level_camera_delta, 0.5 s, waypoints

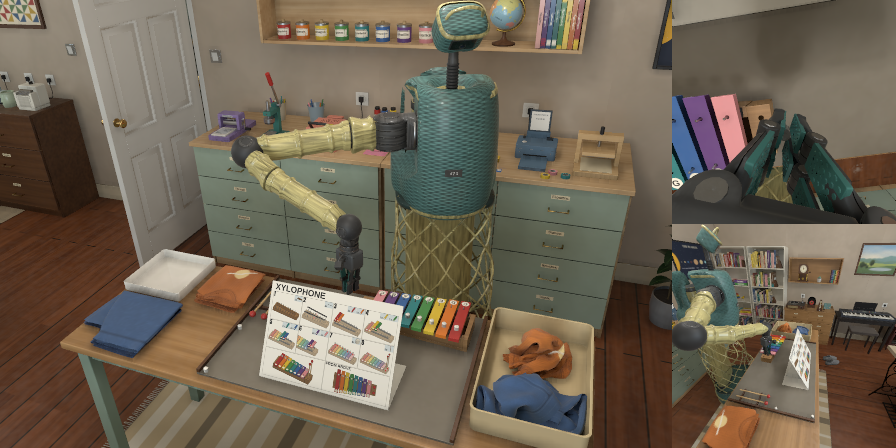R -4 1119 1601, -1 100 0, -68 -1 73, 9. Base. Camera 1266, -2 48 88, 100 5 0

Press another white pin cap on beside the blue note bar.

R617506435500485499491 B500500500
